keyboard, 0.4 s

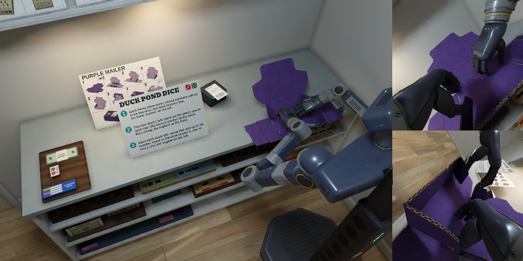R 575 1270 1153, -12 95 29, -94 -2 -33, 50, tips 15 14 124, 21 79 126, 4 79 126, -13 80 121, -27 82 109. L 452 1221 1064, -3 93 38, 9 38 -92, 49, tips 15 -16 125, 21 -79 125, 4 -79 126, -13 -80 121, -28 -82 109. Base. Camera 1290, -1 77 64, 100 1 0

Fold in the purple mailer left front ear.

R> z3 L> d27 f27 s6 k14 l1 x1
